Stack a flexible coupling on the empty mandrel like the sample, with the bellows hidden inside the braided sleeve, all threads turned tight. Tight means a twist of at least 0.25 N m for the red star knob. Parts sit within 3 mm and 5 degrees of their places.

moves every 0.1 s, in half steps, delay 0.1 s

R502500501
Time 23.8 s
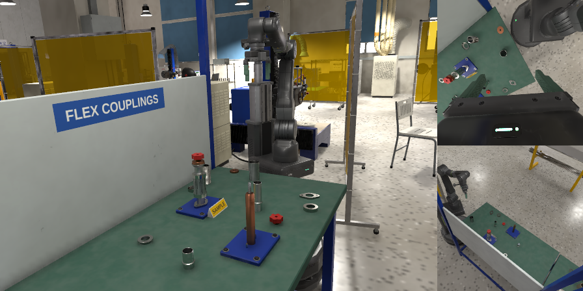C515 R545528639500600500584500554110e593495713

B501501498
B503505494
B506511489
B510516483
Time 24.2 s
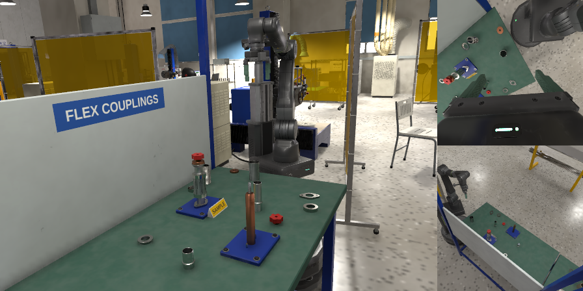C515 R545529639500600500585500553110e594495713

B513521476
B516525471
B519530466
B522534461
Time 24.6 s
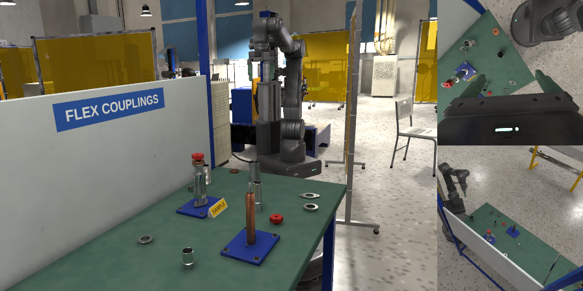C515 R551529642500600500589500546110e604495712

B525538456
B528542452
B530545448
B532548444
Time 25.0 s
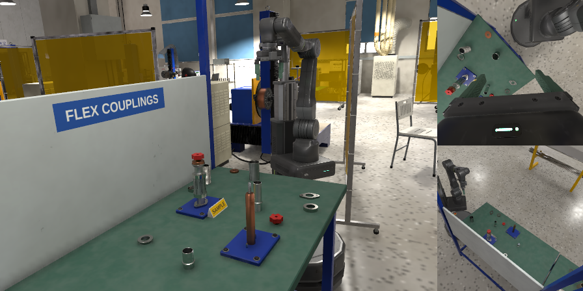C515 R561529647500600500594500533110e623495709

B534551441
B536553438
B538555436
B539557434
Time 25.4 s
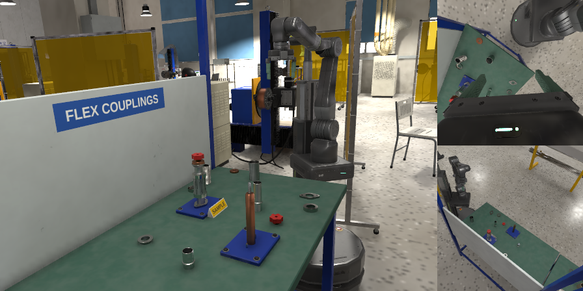C515 R576529650500600500599500515110e647495700

B540558432
B541559431
B541559431
B540559431
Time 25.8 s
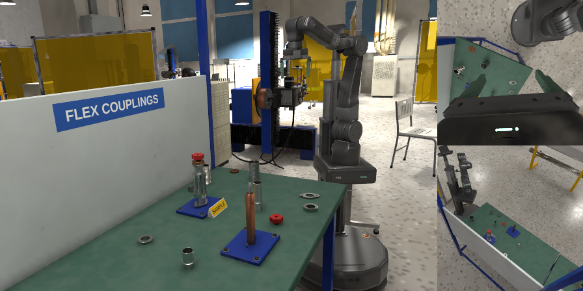C515 R591529651500600500600500496110e673495684

B540558432
B540557433
B539556434
B537555436
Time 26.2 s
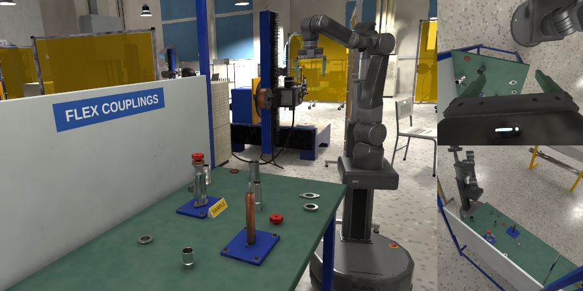C515 R610528648500600500596500473110e695495664

B535553439
B534550442
B532547445
B529544448
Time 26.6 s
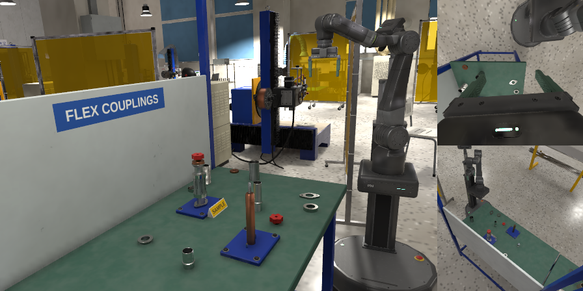C515 R624528642500600500589500455110e711495641

B527541453
B524537458
B521533462
B518528467
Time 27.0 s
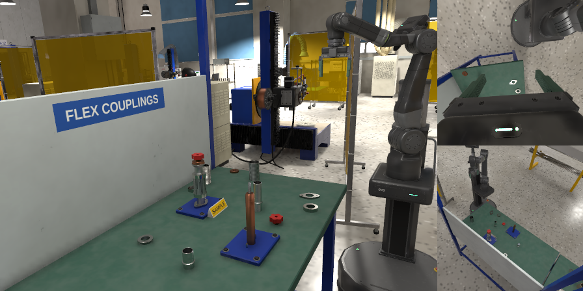C515 R633529636500600500582500443110e720495622

B515524473
B512519478
B509514484
B506509490
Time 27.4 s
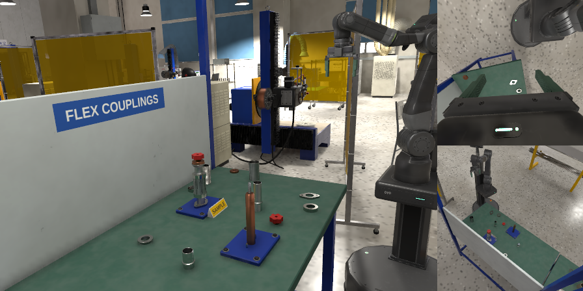C515 R638529632500600500578500437110e724495610

B502504495
hold
hold
hold
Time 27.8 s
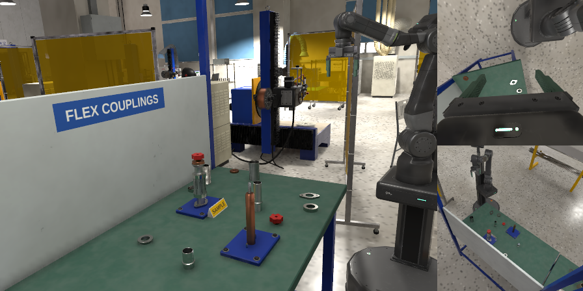C515 R639529632500600500577500436110e725495608

hold
hold
B501501498
B504505494
B508509490
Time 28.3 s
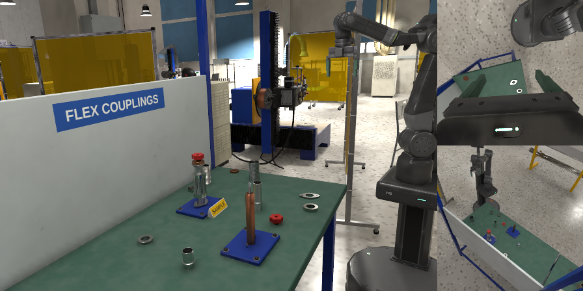C515 R639529632500600500576500435110e725495608

B512513485
B515516481
B519519476
B522523472
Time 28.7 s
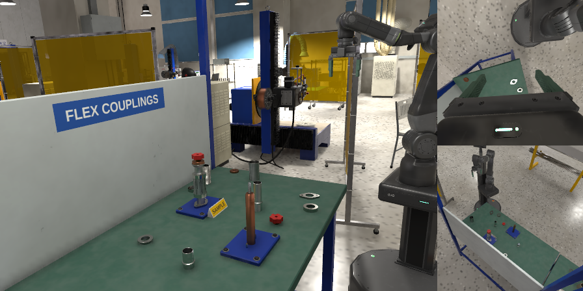C515 R641529629500600500574500432110e725495601

B525527468
B528529464
B532532460
B535535456
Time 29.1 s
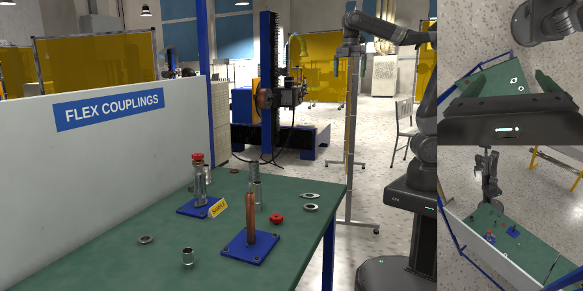C515 R644528620500600500565500424110e724495585

B537538453
B539540450
B542542447
B544544444
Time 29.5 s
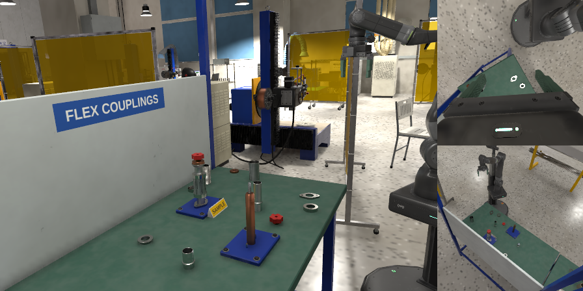C515 R646529609500600500553500415110e721495563

B546545442
B548547441
B549548439
B550549437
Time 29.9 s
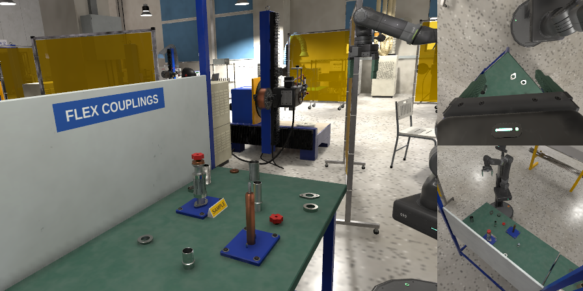C515 R647529595500600500537500407110e712495536

B551550436
B552551436
B552551435
B552551435
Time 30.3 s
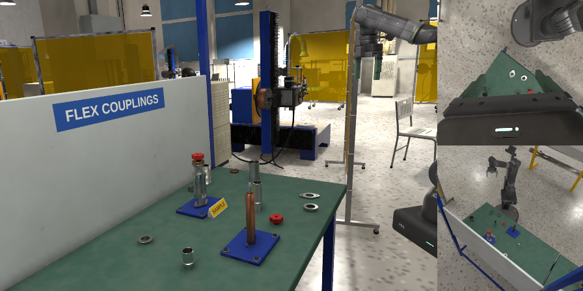C515 R644528579500600500518500402110e697495509

B551551436
B551550437
B550549437
B549548438
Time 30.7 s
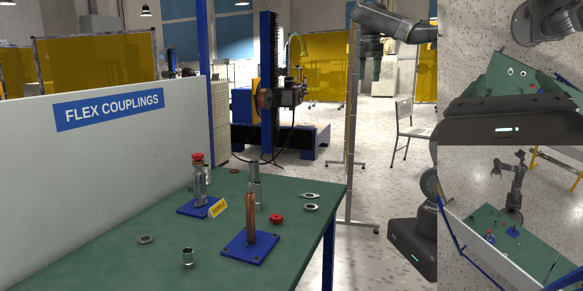C515 R639528564500600500498500400110e677495485

B548547440
B546546442
B544544445
B542542447
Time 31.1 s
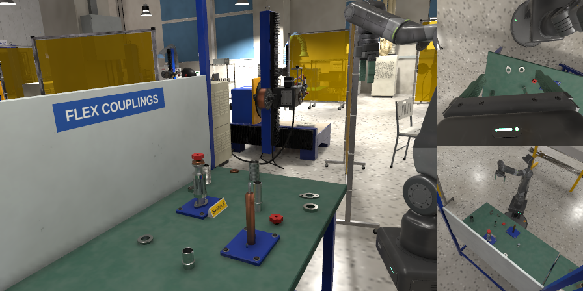C515 R632529552500600500480500402110e654495467

B540540450
B537538453
B534535456
B531532460
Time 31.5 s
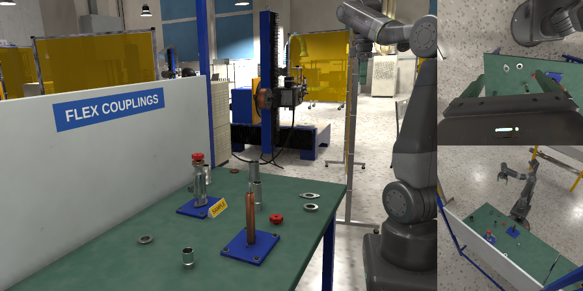C515 R624529543500600500465500406110e632495455

B528529464
B525526467
B522523471
B519520476
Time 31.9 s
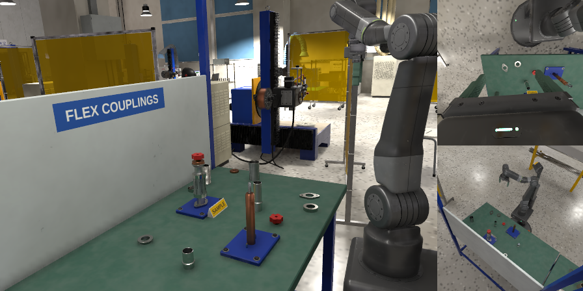C515 R617529537500600500455500411110e615495449

B515516481
B512512485
B508509489
B504505494
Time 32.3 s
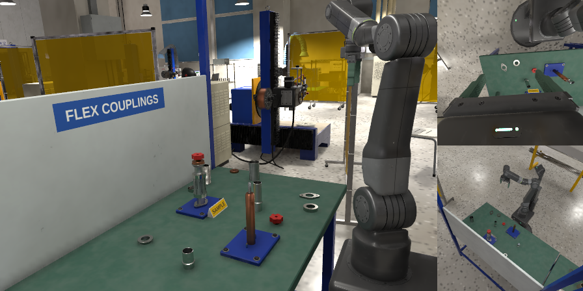C515 R614529534500600500450500413110e606495446

hold
hold
hold
hold
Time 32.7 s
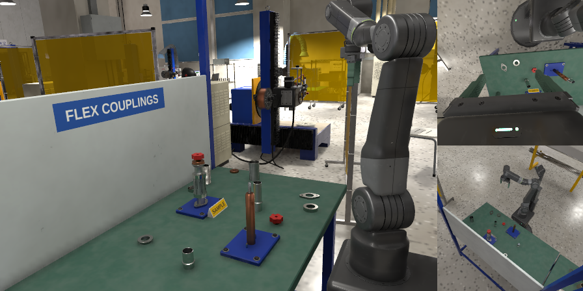C515 R614529534500600500449500414110e604495446

R496520505497514495468
R494542511494532492500
R491566516489548488500
R487582521485560487500
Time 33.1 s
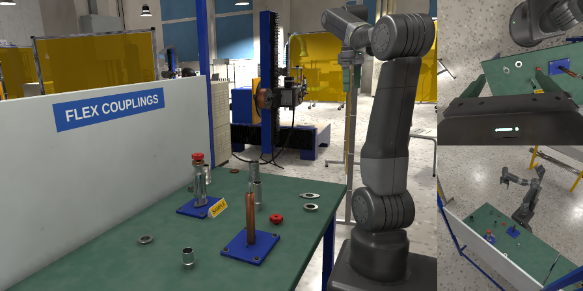C515 R613535536504600497436500423107e604495447

R485592525483568488500
R484594524482570490500
R482594522480572491500
R482594522479572493500
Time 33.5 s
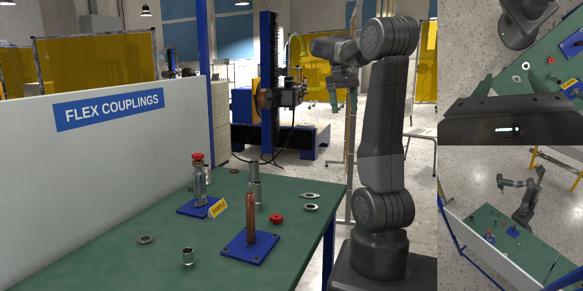C515 R610556541507598480406499466078e603495459

R480592523478572497500
R478592522478570501500
R477592524480570504500
R477592526479572506500
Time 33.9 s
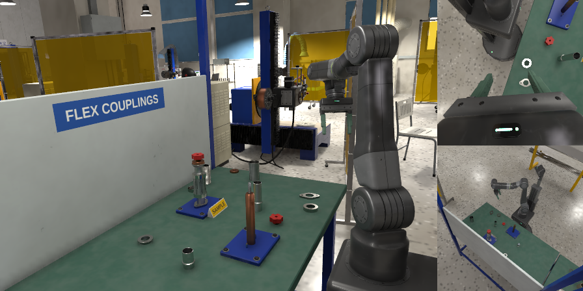C515 R605577547492592463402500520078e601498477

R474592527480572510500
R473592529483572513500
R475590530485570514500
R475590532486570516500
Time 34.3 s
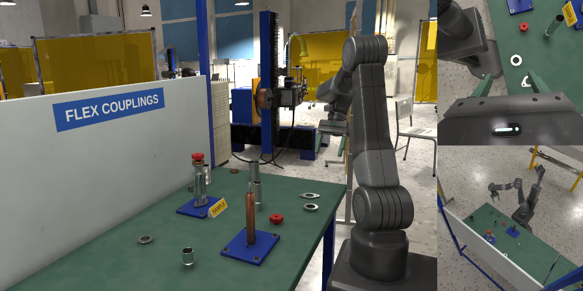C515 R599598553463584461427500569078e604503494

R473590535489572520500
R475590538493572521500
R478588539496570520500
R481586538497568520500
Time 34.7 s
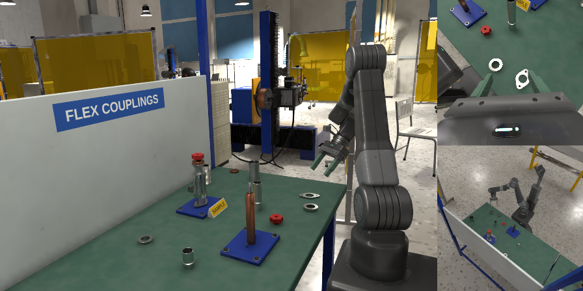C515 R594618562435574482474500597078e610509506

R485572533501558517500
R489554526502544513500
R493532515504528508500
R496516505503512503500
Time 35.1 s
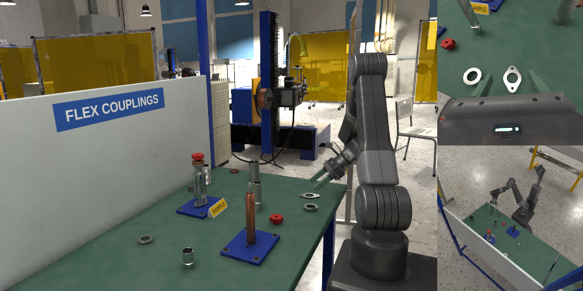C515 R591633569425565510514501599078e616515515

R498504499502504501500
hold
hold
hold
hold
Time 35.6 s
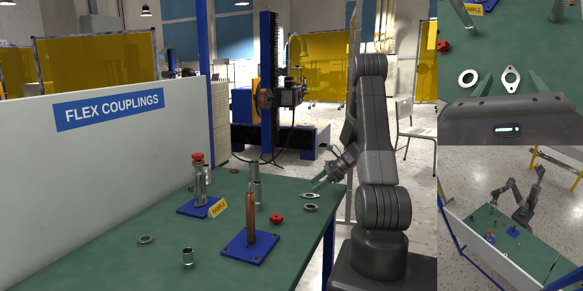C515 R591634569425564513517500599078e617516515

R499496497
hold
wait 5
R487514500
R476528503
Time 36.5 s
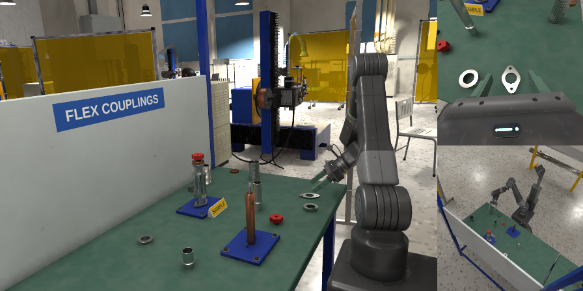C515 R591634569425564513517500599078e616516515

R480536502
R489536501
R494526498
R499516497
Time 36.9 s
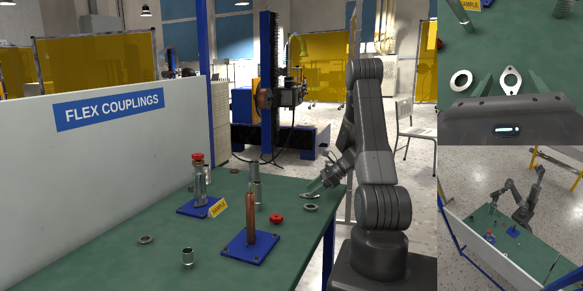C515 R587641570425564513517500599078e616520521

R501506498
hold
hold
R499500497500500500460
R499500497500500500460
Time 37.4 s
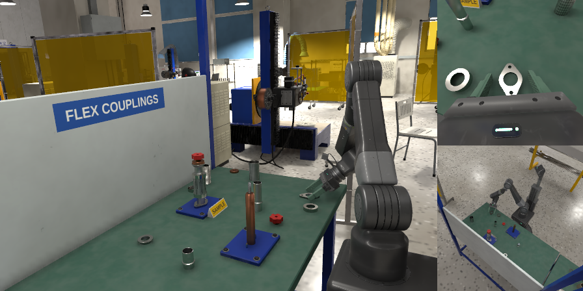C515 R587644570425564513517500599078e616521522

R500500500500500500460
R500498500500500500460
R499498497500500500460
R499498497500500500490
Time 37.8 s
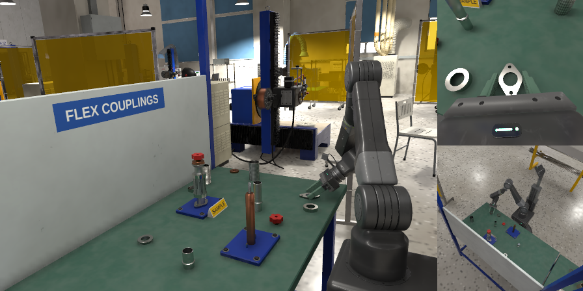C515 R587644570424564513517500599051e616522522

R499494497500500500490
R497472495500500500490
R491446489500496500500
R473428466500486500500
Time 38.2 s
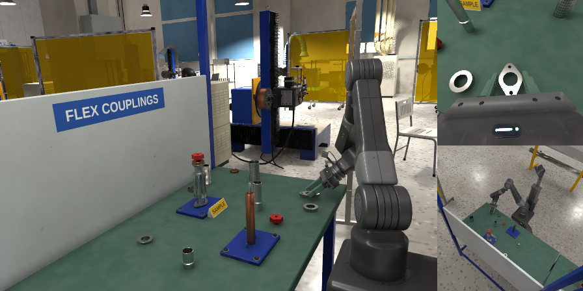C515 R586640569425564513517500599051e615520520

R453424440500478500500
R436428420500470500500
R427436408500466500500
R425438408499464502500
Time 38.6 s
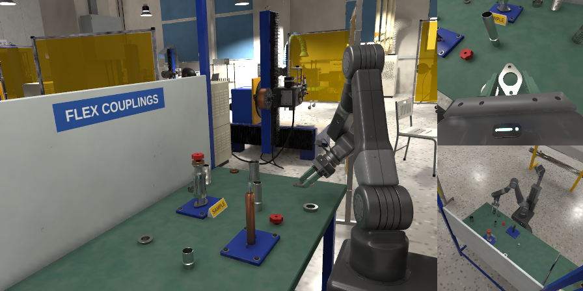C515 R575624555424565499498500600051e608509506

R426438406499464502500
R426438406499464502500
R427436404500462500500
R429436404500462500500
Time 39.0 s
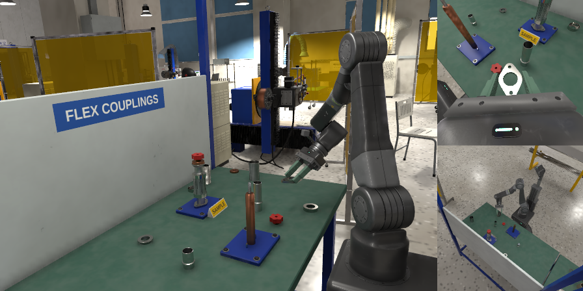C515 R559611534427565478471500596051e600501489

R428438406499464502500
R426440406499464502500
R427440404499462502500
R427442404497462501500
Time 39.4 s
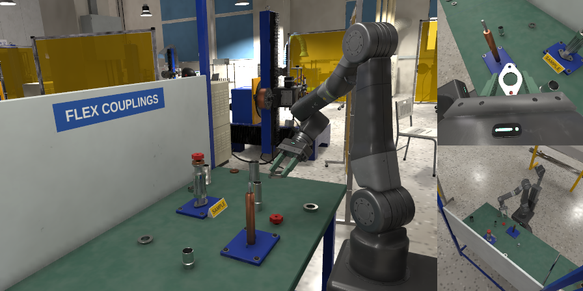C515 R543597513436565459446500584051e597497471

R427446404497462501500
R425452403499462502500
R426460406499462502500
R437476418499468502500
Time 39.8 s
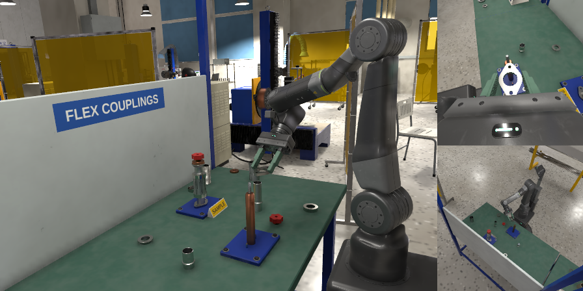C515 R527586492451565442424500565051e597495460

R448494434499474502500
R469504460499484502500
R486508485498494499500
R495504496
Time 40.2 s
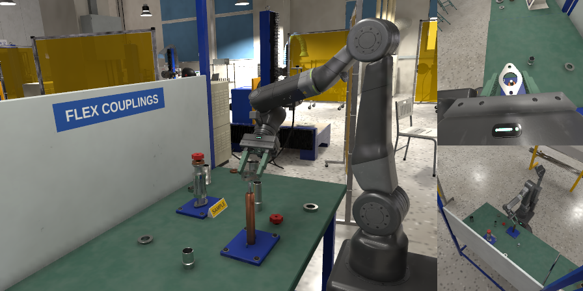C515 R518585479461565435414500551051e595495460

hold
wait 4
R502500501
hold
hold
